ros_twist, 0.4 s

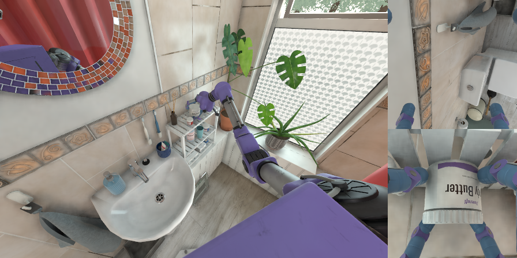R 796 -350 468, 60 36 -72, 7 87 49, 86, tips 0 -57 178, 58 0 178, 1 48 178, -48 -1 178. L 351 371 755, 41 15 -90, -22 -94 -26, 195, tips 0 110 179, 110 0 179, 0 -110 179, -110 0 179. Head -24 41. Camera 97 -34 962, 68 -31 -66, -41 -91 0

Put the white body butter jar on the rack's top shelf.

right_twist: {linear: {x: 0.001, y: 0.001, z: -0.001}, angular: {x: 0.00, y: 0.00, z: 0.00}}
right_gripper: {position: 0.109}
right_thumb: {thumb_x: 0.000, thumb_y: -0.018, thumb_z: 0.003}
right_index: {index_x: 0.018, index_y: 0.000, index_z: 0.001}
right_middle: {middle_x: -0.002, middle_y: 0.036, middle_z: 0.002}
right_ring: {ring_x: -0.038, ring_y: 0.002, ring_z: 0.002}
left_twist: {linear: {x: 0.000, y: 0.000, z: 0.000}, angular: {x: 0.00, y: 0.00, z: 0.00}}
left_gripper: {position: 0.195}
left_thumb: {thumb_x: 0.000, thumb_y: 0.000, thumb_z: 0.000}
left_index: {index_x: 0.000, index_y: 0.000, index_z: 0.000}
left_middle: {middle_x: 0.000, middle_y: 0.000, middle_z: 0.000}
left_ring: {ring_x: 0.000, ring_y: 0.000, ring_z: 0.000}
head: {pan: 0.00, tilt: 0.00}
